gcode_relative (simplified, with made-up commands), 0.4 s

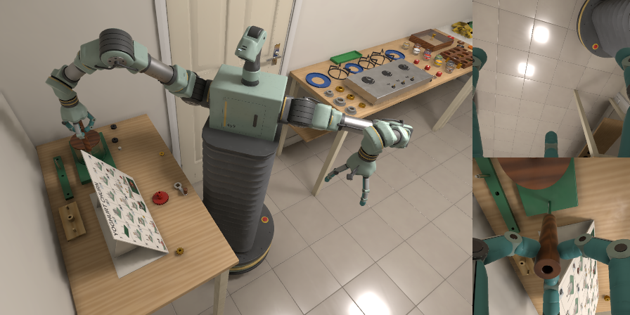R 273 -609 261, 0 0 -100, -3 100 0, 18, tips 0 -21 132, 13 8 132, -13 7 132. L 241 441 286, 1 0 -100, 0 -100 0, 142, tips 0 82 147, 71 -41 147, -71 -41 147. Base. Camera 994 133 1113, -67 -11 -73, -23 97 7

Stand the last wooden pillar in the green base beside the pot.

T1 G91 G1 X0.2 Y0.7 Z-5.7 A0.0 B0.0 C0.0 S3.2
